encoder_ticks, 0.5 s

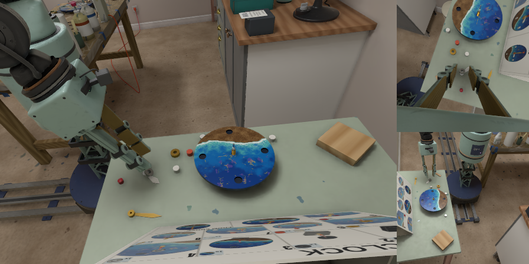R joints 58 43 129 -90 -19 -156, 455 -482 80, 35 5 -94, 16 -99 0, 40. Torso joints 231. Camera 631 -840 493, -5 71 -70, 99 -3 -11
2713,2535,3514,1023,1832,273,40,231

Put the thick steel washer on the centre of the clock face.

2703,2554,3497,985,1845,289,40,231
